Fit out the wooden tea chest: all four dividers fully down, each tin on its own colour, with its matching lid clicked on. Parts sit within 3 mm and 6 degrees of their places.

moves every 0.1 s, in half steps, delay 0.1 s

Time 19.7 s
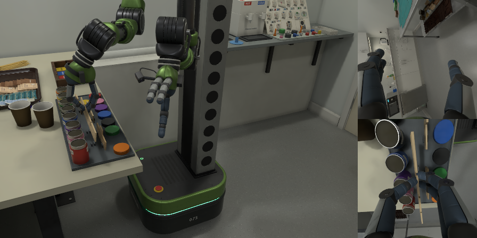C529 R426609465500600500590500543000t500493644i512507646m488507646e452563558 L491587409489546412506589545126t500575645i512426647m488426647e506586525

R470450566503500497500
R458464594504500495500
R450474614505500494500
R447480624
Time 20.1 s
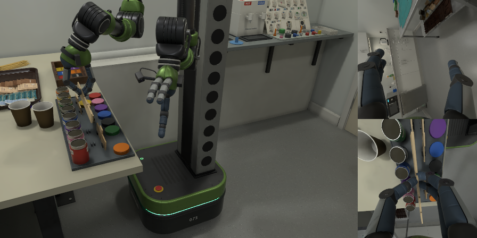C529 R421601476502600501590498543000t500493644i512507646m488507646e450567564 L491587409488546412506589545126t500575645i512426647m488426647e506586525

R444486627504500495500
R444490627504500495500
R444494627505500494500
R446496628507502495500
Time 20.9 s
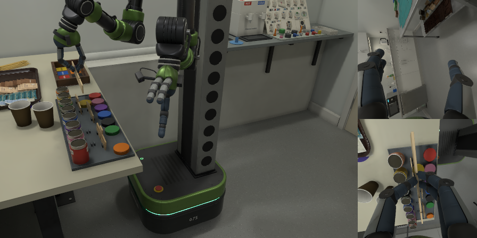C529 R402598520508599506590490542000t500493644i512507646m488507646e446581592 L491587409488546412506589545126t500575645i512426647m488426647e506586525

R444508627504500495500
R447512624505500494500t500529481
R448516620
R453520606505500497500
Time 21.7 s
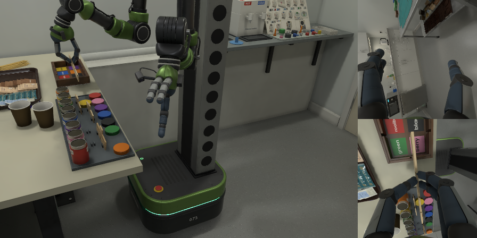C529 R386604557513599510589484542000t500493644i512507646m488507646e449586612 L491587409489546412506589545126t500575645i512426647m488426647e506586525

R498510509
hold
hold
B500499500
B500492500
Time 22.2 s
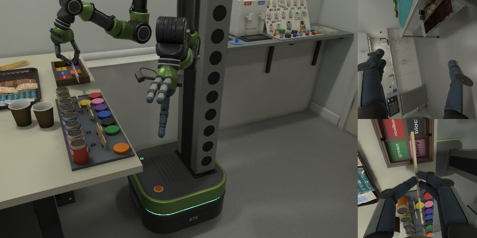C529 R385606558514599510589483542000t500493644i512507646m488507646e450586613 L491587409489546412506589545126t500575645i512426647m488426647e506586525

Ri500473483m500472483 B500479500
B500464500
B500451500
B500442500
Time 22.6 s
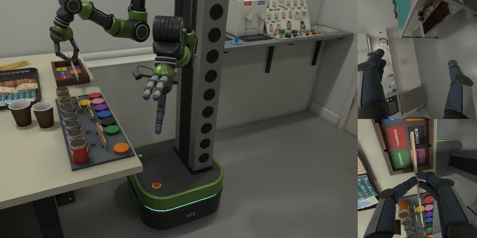C529 R381606566514598510589483542000t500493644i512507646m488507646e447586620 L487587417488546412506589546126t500575645i512426647m488426647e503586532

B500438500
B500439500
B500444500
B500453500
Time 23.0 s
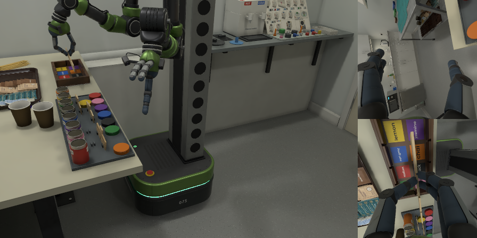C529 R370606591514599510589483542000t500493644i512507646m488507646e437586642 L475586441489545412506589545126t500575645i512426647m488426647e492586555

B500466499
B500480499
hold
hold
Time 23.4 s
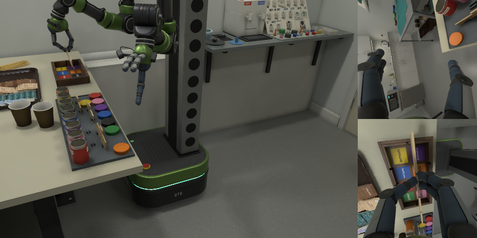C529 R364606603514599509589483542000t500493644i512507646m488507646e430586656 L469586453489545412506589545126t500575645i512426647m488426647e485586568

hold
Rt500528482
hold
hold
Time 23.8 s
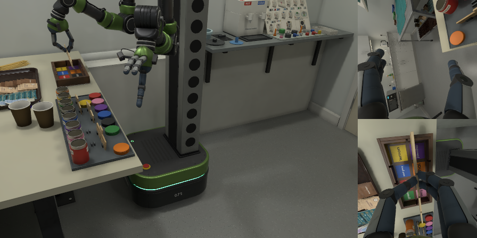C529 R365606601514599510589483541000t500493644i512507646m488507646e430586656 L470587451488546412506589545126t500575645i512426647m488426647e485586568

hold
hold
hold
hold
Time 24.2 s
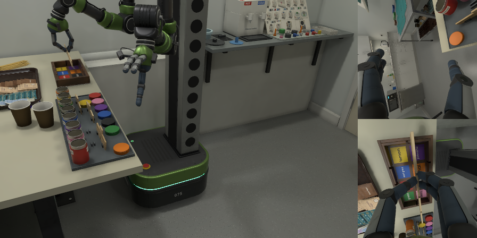C529 R365606602514599510589483541000t500493644i512507646m488507646e430586656 L470587452488546412506589545126t500575645i512426647m488426647e485586569

hold
hold
hold
hold
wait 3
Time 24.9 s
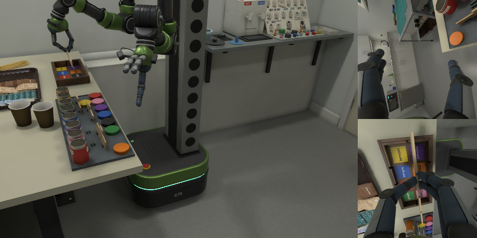C529 R365606602514599510589483541000t500493644i512507646m488507646e430586656 L470587452488546412506589545126t500575645i512426647m488426647e485586569

R499502502
R497508500499500502500m500472482
R496520499497500503500
R494528501496500505500
R494536501496500505500
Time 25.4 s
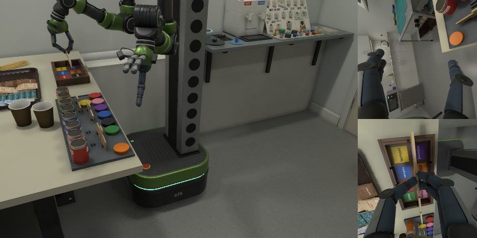C529 R364608601513599509590484542000t500493644i512507646m488507646e430586657 L470587452488546412506589545126t500575645i512426647m488426647e485586569

R496538502
R499536502
R502528501499500502500
R502518501
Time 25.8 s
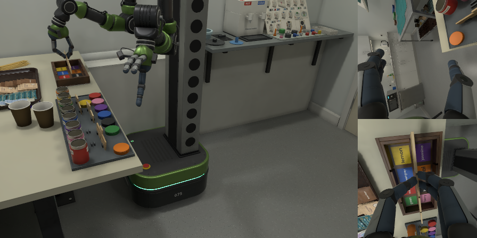C529 R363615601512599508590486542000t500493644i512507646m488507646e433586659 L470587452488546412506589545126t500575645i512426647m488426647e485586569

R502510501
hold
R502502501
hold
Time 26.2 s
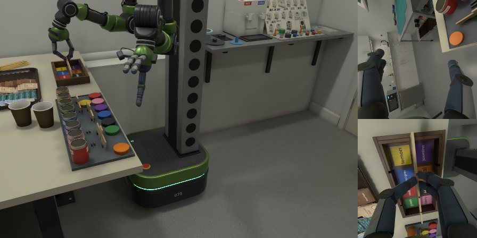C529 R363617601511599508590487542000t500493644i512507646m488507646e434586659 L470587452488546412506589545126t500575645i512426647m488426647e485586569

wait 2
R502502501499498504500
R502504501497498507500
R503506503497498507500
R502506501
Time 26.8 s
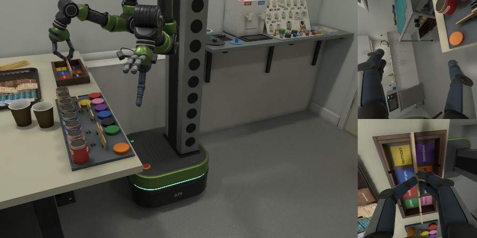C529 R363617601509599507590489543000t500493644i512507646m488507646e435586660 L470587452488546412506589545126t500575645i512426647m488426647e485586569

Rt500528483i500472483
R502504501
R503502503
R505500504
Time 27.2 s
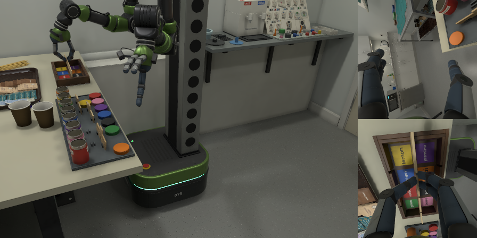C529 R363618601507600506590491543000t500492644i512506646m488507646e436586661 L470587452488546412506589545126t500575645i512426647m488426647e485586569

R507500503
R509500505
R504502501
R500502497
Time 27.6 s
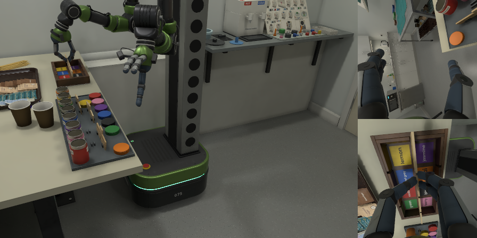C529 R364619601507600506590491543000t500492644i512507646m488506646e436586662 L470587452488546412506589545126t500575645i512426647m488426647e485586569

R497504495
R497504495
R498504499
R500504500
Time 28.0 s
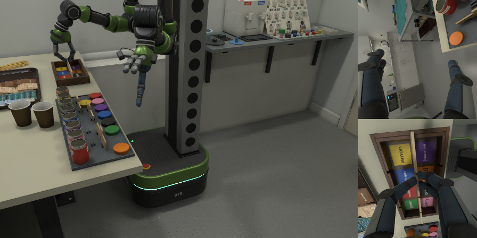C529 R364619601507600506590491543000t500492644i512506646m488506646e436586662 L470587452488546412506589545126t500575645i512426647m488426647e485586569

R503504503
R505502504
R506500505
R506500505500502500500
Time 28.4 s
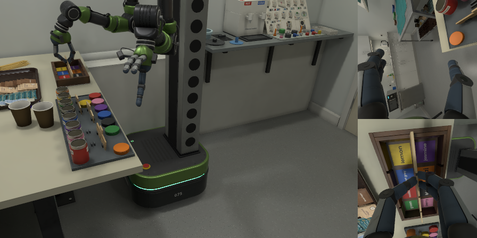C529 R364620601507600506590491543000t500492644i512506646m488507646e436586662 L470587452488546412506589545126t500575645i512426647m488426647e485586569

R503502503
R499504502498500499500
R497504503
R497504503
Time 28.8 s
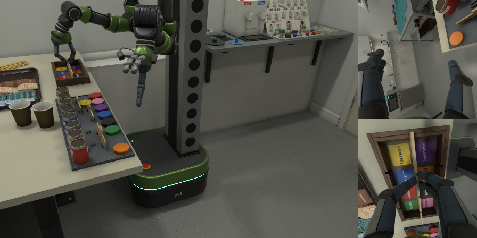C529 R364620601507600506590491542000t500492644i512506646m488506646e436586662 L470587452488546412506589545126t500575645i512426647m488426647e485586569

hold
hold
hold
R500506500497500500500
R500512500496500499500
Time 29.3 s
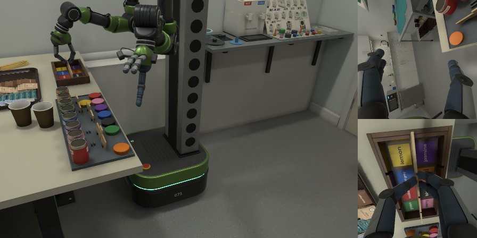C529 R364621601508600506590490543000t500492644i512506646m488506646e436586662 L470587452488546412506589545126t500575645i512426647m488426647e485586569

R500518500
R499518502
R499520502
R500520503t500527483m500471481
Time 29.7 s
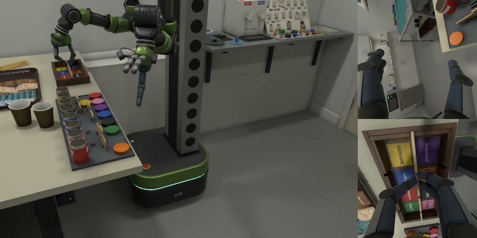C529 R364624601508600504590491543000t500492644i512507646m488507646e437586663 L470587452488546412506589545126t500575645i512426647m488426647e485586569

R502516501
R502512501
hold
hold
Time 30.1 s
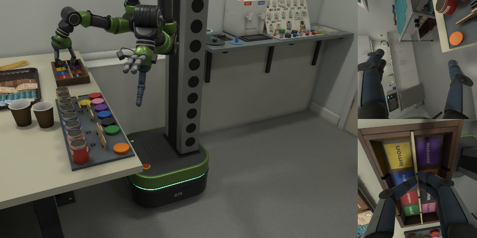C529 R364627601508600504590491543000t500492644i512506646m488506646e437586663 L470587452488546412506589545126t500575645i512426647m488426647e485586569

hold
R502500501
hold
hold
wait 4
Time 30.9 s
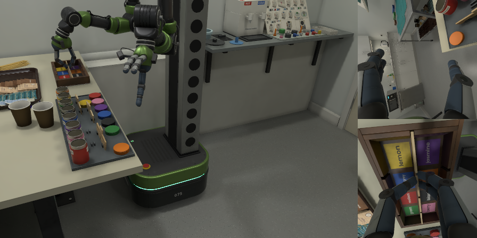C529 R364627601508600504590491543000t500492644i512506646m488506646e438586663 L470587452488546412506589545126t500575645i512426647m488426647e485586569

hold
Rt500520490i500480489m500479488
Rt500506497i500494497m500493497
Rt500499500i500501500m500501500
R502500501t500498500i500502500m500502500
Rt500497500i500503500m500503500
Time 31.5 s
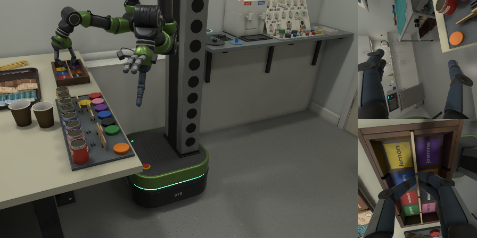C529 R364627601508600504590491543001t500490644i512508647m488508646e438586663 L470587452488546412506589545126t500575645i512426647m488426647e485586568

Ri500503500m500503500
Rt500498500
Ri500503500m500503500
R500496503t500499501
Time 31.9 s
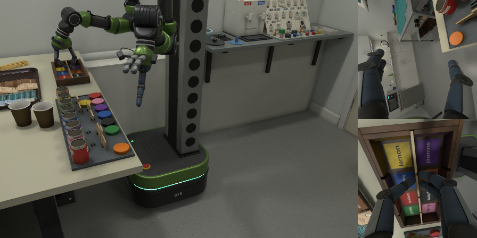C529 R364627601508600504590491543006t500488644i512511647m488511646e438586663 L470587452488546412506589545126t500575645i512426647m488426647e485586568

R499492502t500498501i500502500m500502500
R499484502
R500466500
R502446501
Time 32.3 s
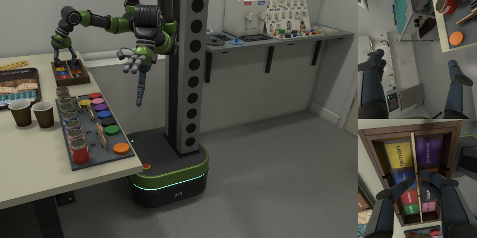C529 R364625601508600504590491543010t500486645i512513647m488513646e437586663 L470587452488546412506589545126t500575645i512426647m488426647e485586569

R502428501
R503420497
R509426482
R518438461499500502500
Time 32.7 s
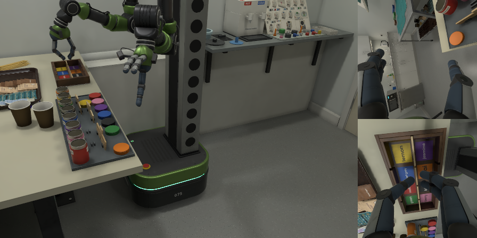C529 R364613600508600504590491543011t500486645i512513647m488513646e435586661 L470587452488546412506589545126t500575645i512426647m488426647e485586569

R533454434499500504500
R543464411
R549476394499500504500
R554484384497500503500
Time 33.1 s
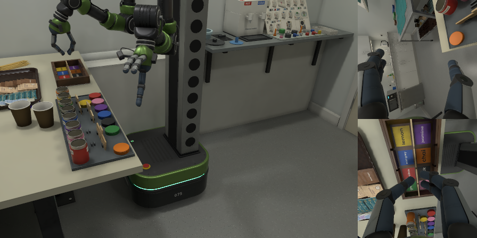C529 R369605588506600504590493543011t500486645i512513647m488513646e431586656 L470587452488546412506589545126t500575645i512426647m488426647e485586569

R555492383497500503500
R557496381496500505500
R555502383
R554506384496500505500
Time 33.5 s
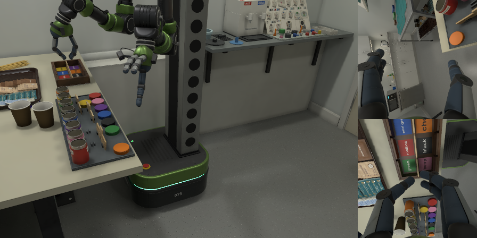C529 R378604567503600503590496543011t500486645i512513647m488513646e428584645 L470587452488546412506589545126t500575645i512426647m488426647e485586569

R552512390
R549518401496500505500
R541524420
R530528440
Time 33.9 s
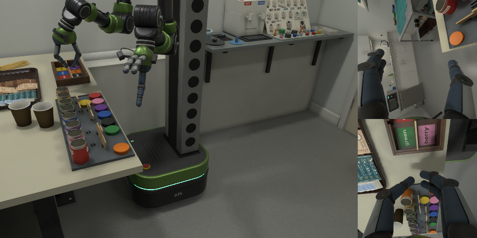C529 R387607548501600502590498543011t500486645i512513647m488513646e427581633 L470587452488546412506589545126t500575645i512426647m488426647e485586569

R519528464
R509522482497500500500
hold
R502504501
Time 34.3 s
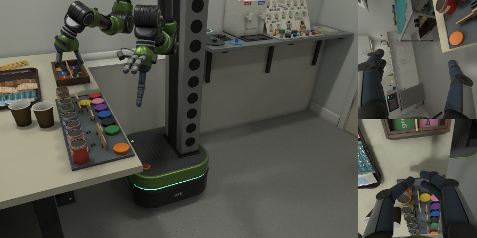C529 R390611541500600501590499543011t500486645i512513647m488513646e428579629 L470587452488546412506589545126t500575645i512426647m488426647e485586569

hold
hold
hold
B500505500
B499514500
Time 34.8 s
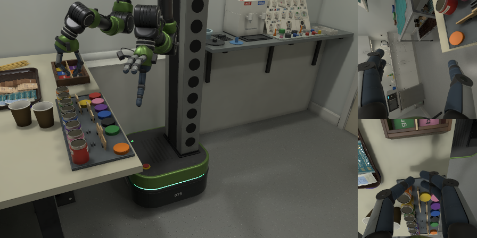C529 R390612541500600500590500543011t500486645i512513647m488513646e428579629 L470587452488546412506589545126t500575645i512426647m488426647e485586569

B498525500
B497534500
B496542500
B495549499
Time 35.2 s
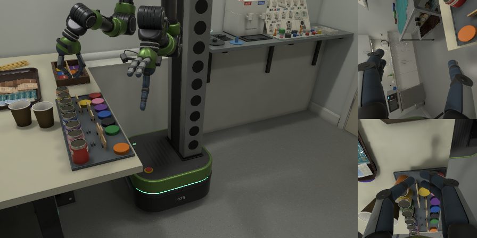C529 R395612532501600500590500543011t500486645i512513647m488513646e433579621 L475586443488546412506589545126t500575645i512426647m488426647e490586561

B495555499
B495560500
B494564500
B494566500
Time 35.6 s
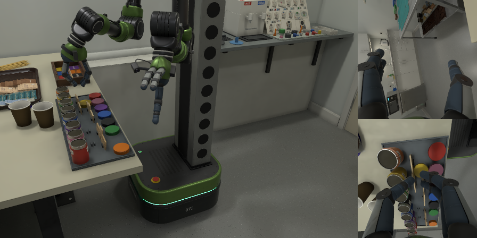C529 R407612512500600500590500543011t500486645i512513647m488513646e444579602 L487586422488546412506589545126t500575645i512426647m488426647e501586542

B494567499
B494566500
B494563500
B495559500
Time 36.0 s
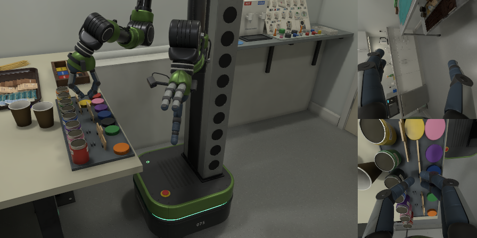C529 R421612488500600500590500543011t500486645i512513647m488513646e458579578 L501587398488546412506589545126t500575645i512426647m488426647e515586518

B496554499
B496547499
B496539500
B497531500
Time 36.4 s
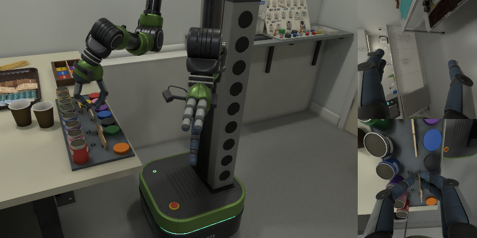C529 R432612469500600500590500543011t500486645i512513647m488513646e469579559 L511587379488546412506589546126t500575645i512426647m488426647e526586498

B498523500
B499513500
hold
hold
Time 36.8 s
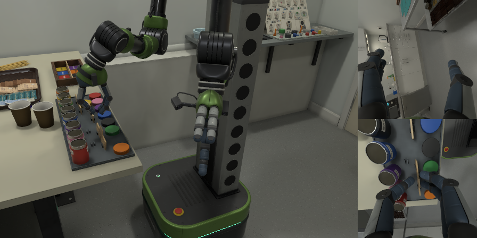C529 R436612462500600500590500543011t500486645i512513647m488513646e474579550 L516587372488546412506589545126t500575645i512426647m488426647e531586489

hold
hold
hold
hold
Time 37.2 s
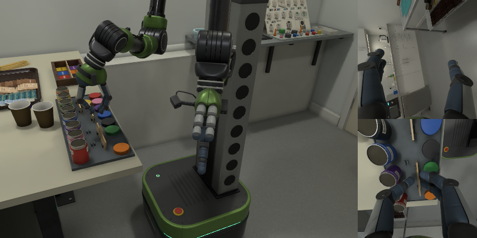C529 R436612463500600500590500543011t500486645i512513647m488513646e474579550 L515586373488546412506589545126t500575645i512426647m488426647e531586489

hold
hold
hold
hold
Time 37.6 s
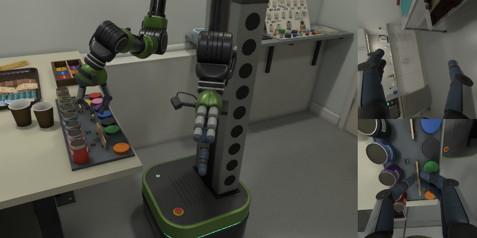C529 R436612462500600500590500543011t500486645i512513647m488513646e474579550 L516587372488546412506589545126t500575645i512426647m488426647e531586489

hold
hold
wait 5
R503504500
R505512497
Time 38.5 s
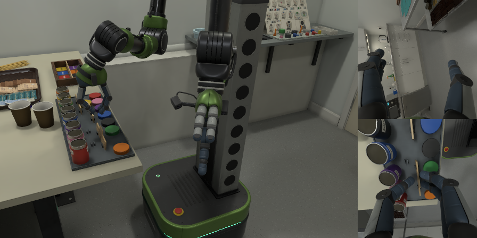C529 R436612462500600500590500543011t500486645i512513647m488513646e474579550 L516587372488546412506589545126t500575645i512426647m488426647e531586489

R508526493
R508540493
R507552498
R504556501
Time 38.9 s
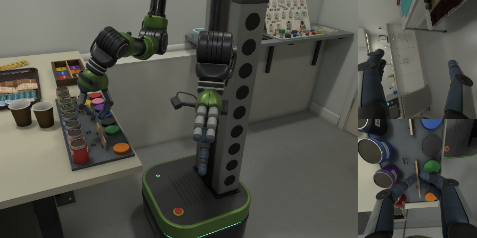C529 R437617461500600500590499543011t500486645i512513647m488513646e475579550 L516587372488546412506589545126t500575645i512426647m488426647e531586489

R502550501
R500542503
R500528503
R500518503
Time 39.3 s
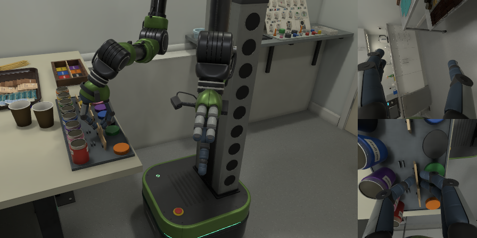C529 R437625461500600500590499543011t500486645i512513647m488513646e475580551 L516587372488546412506589545126t500575645i512426647m488426647e531586489

hold
hold
hold
Rt500504500i500496500m500496500
Rt500505500i500495500m500495500
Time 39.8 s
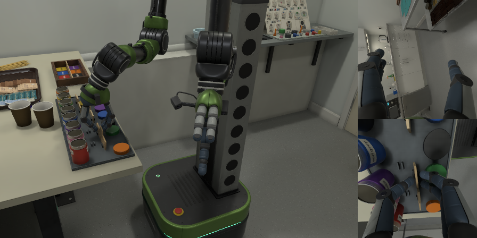C529 R437627461500600500590500543010t500486645i512513647m488513646e475580551 L516587372488546412506589545126t500575645i512426647m488426647e531586489

Rt500505500i500495500
Rt500501500i500495500m500495500
Rt500499500i500495500m500495500
R502490501t500507497i500496498m500496498
